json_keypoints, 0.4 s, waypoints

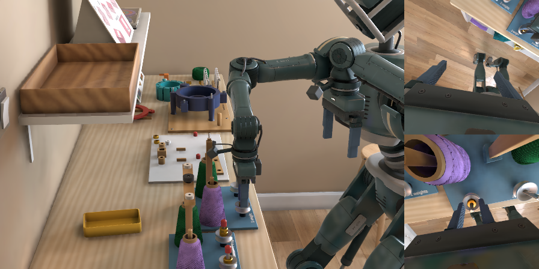R 453 54 60, 0 0 -100, -20 -98 0, 32. L 307 286 301, 0 0 -100, 0 -100 0, 110. Base. Camera 962 1451 830, -25 -90 -36, -96 27 0
{"right": {"points": [452.9, 54.0, 180.3, 458.6, 79.6, 60.3, 447.9, 28.2, 60.3]}, "left": {"points": [306.8, 286.1, 420.8, 306.8, 221.1, 300.8, 306.8, 351.1, 300.8]}, "base": [0.0, 0.0, 0.000]}

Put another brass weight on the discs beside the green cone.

{"right": {"points": [452.7, 54.0, 228.0, 458.6, 79.6, 108.0, 447.9, 28.3, 108.0]}, "base": [-0.1, 0.3, 0.000]}
